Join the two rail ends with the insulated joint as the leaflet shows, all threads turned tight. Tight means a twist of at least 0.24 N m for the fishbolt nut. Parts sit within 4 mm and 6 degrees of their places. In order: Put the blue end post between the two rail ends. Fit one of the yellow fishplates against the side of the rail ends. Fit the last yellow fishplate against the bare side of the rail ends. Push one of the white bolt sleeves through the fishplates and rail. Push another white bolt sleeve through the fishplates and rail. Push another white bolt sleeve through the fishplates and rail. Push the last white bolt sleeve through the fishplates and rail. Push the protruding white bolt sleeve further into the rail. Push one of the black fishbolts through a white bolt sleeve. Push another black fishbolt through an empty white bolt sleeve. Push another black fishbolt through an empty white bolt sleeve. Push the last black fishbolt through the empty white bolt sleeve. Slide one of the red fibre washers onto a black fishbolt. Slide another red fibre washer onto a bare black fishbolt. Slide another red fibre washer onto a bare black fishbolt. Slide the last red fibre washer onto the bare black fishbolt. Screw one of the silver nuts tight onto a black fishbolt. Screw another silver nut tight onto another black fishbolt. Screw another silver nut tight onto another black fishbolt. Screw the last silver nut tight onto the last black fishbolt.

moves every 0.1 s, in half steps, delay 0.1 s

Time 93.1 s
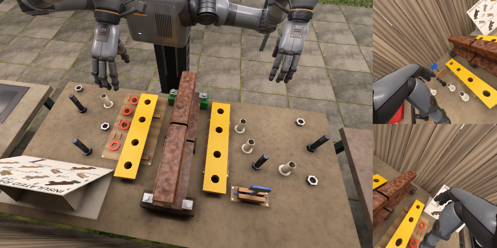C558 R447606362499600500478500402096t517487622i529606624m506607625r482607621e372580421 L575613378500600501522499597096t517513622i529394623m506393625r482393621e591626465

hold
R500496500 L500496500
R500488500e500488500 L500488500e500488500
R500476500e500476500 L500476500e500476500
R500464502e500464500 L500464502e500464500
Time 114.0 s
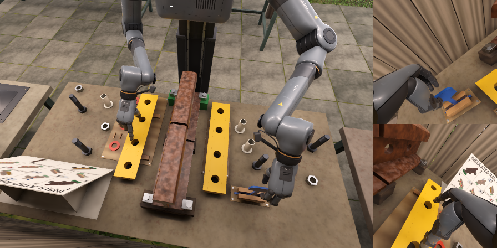C558 R442678355499600497474497404066t517490623i529601625m506544575r487541567e434635469 L562660287500600500516500599026t517474624i525432625m506432625r487460567e607600391

L495514503t500496500i500505500m500505500
Lt500496500i500505500m500505500
Lt500496500i500505500m500505500
Lt500495500i500505500m500505500
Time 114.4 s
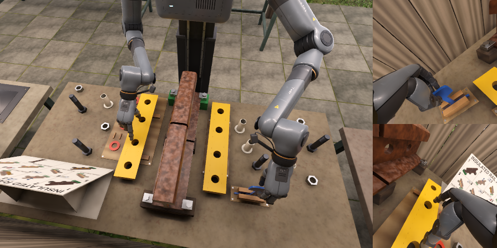C558 R442678355499600497474497404066t517490623i529601625m506544575r487541567e434635469 L561663287500600500516500599015t517470624i525438625m506438625r487460567e606602391

Lt500495500i500505500m500505500
Lt500495500i499505500m500505500
Lt500495500i499506500m500505500
Lt500499500i499505500m500505500
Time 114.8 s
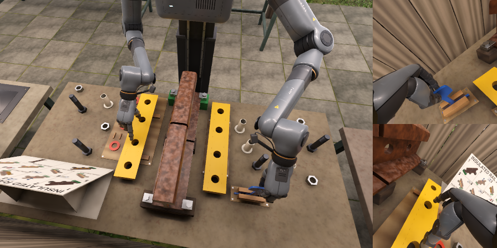C558 R442678355499600497474497404066t517490623i529601625m506544575r487541567e434635469 L561663287500600500516500599004t517465624i524444625m506444625r487460567e606602391

Lt500494498i500503499m500502499
L500498500t501488495i500504497m500504497r500500497
L500488500t502482493i500506496m500505496
L500472500t502484494m500506496r500500497e509482498
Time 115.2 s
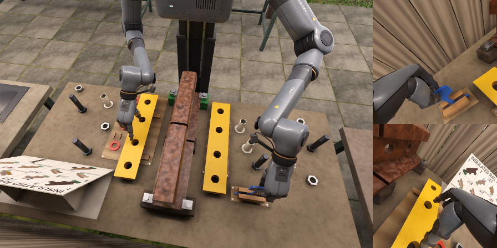C558 R442678355499600497474497404066t517490623i529601625m506544575r487541567e434635469 L561662287500600500516500599002t517463623i524445625m506445625r487460565e606602391

L500454500i499508497m500507496r500500497
L500444500r500500497
L498448500r500500497
L498460500
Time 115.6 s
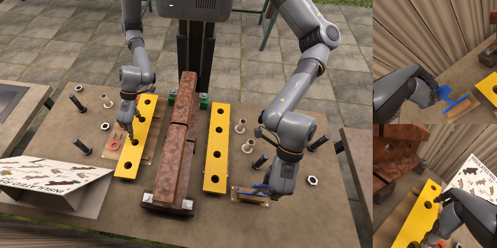C558 R442678356499600497474497404066t517490623i529601625m506544575r487541567e434635469 L562653287500600500516500599001t517462623i524445624m506445624r487460561e608598391

L500480500i499509497m500507497r500500497
hold
hold
Lr500499498
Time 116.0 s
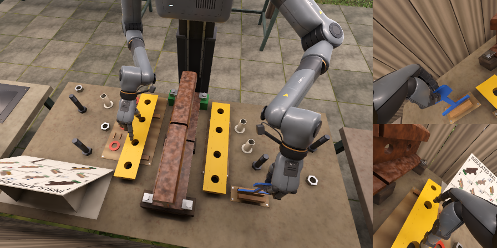C558 R442678355499600497474497404066t517490623i529601625m506544575r487541567e434635469 L561649287500600500516500599001t517463623i524445625m506445624r487460558e609596390

L498498501
L492488506
L484476513r500498499
L471456526
L458438537500500502500
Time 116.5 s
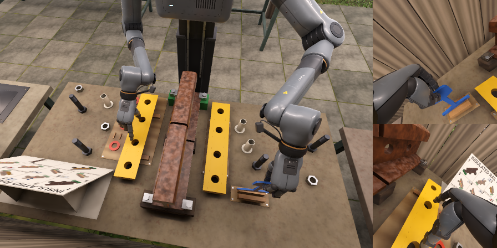C558 R442678355499600497474497404066t517490623i529601625m506544575r487541567e434635469 L560647288500600500516500599001t517463623i524445625m506445624r487458557e609596391

L450424543
L447418546
L443414547
L443414547e502474486
